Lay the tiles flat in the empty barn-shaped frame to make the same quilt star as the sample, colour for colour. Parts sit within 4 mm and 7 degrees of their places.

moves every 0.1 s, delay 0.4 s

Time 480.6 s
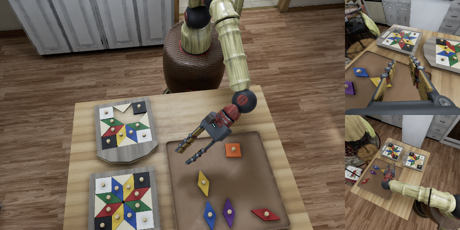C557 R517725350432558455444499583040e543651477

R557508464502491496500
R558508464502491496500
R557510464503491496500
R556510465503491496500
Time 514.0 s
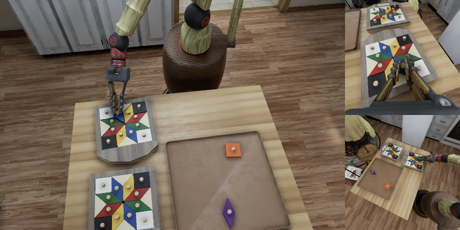C557 R440738413493571430400500510013e505620513

R501501501
R501501501
hold
hold
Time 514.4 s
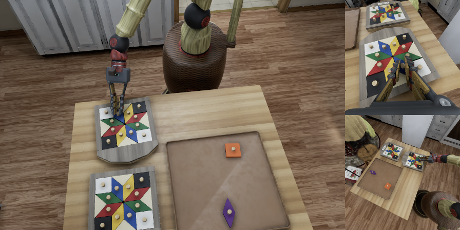C557 R440740413493571430400500510013e505622512

R501499501500500500512
hold
hold
hold
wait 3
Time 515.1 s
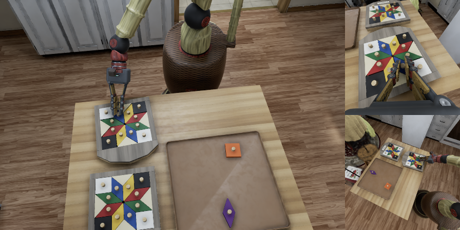C557 R440741413493571430400500510013e504622512

hold
hold
hold
R500493501
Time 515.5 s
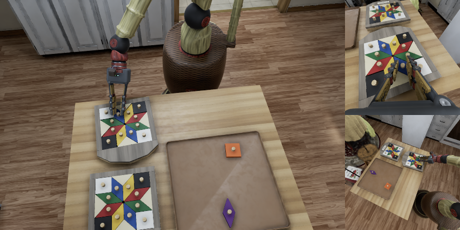C557 R440741413493571430400500510025e504622512

R500486503499499500515
R498477508497496500500
R495471515495492500540
R490466525493486500540
R486466535493482500540
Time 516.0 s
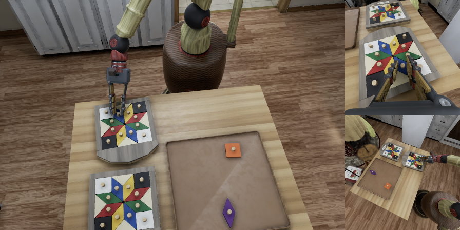C557 R440740413493571430400500510025e505622512

R483470541494479500540
R484475542495478499540
R486482537496480499540
R489486530497484499540
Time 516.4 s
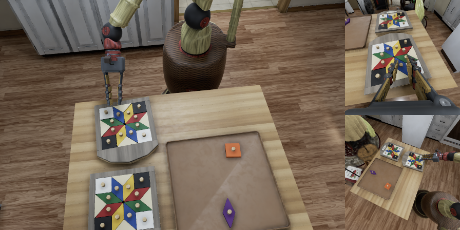C557 R438729421503565424400500496028e505619516

R493490522497488499540
R496493515498492499540
R498496510498495499540
R499497506499497499540
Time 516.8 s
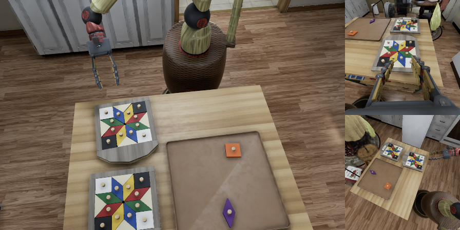C557 R431720436525560424405500469061e496619519

R500498504500498500540
R501498501500499500500
hold
hold
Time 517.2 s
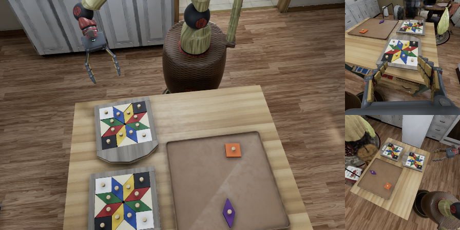C557 R429718442533557425409500460097e490621520

hold
hold
hold
hold
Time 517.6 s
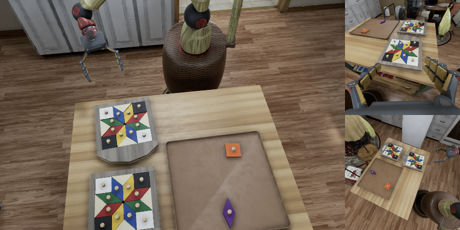C557 R429718442534557425409500458131e489621520

hold
hold
hold
hold
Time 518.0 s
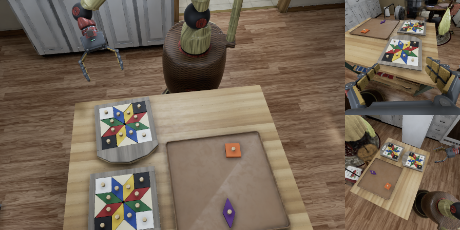C557 R429718442534557425409500458132e489621520

hold
hold
hold
hold
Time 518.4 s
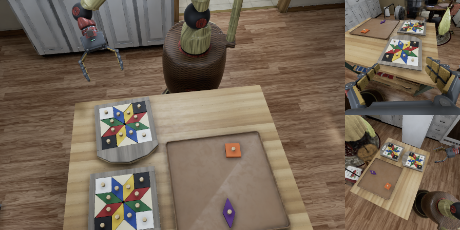C557 R429718442534557425409500458132e489621520

done
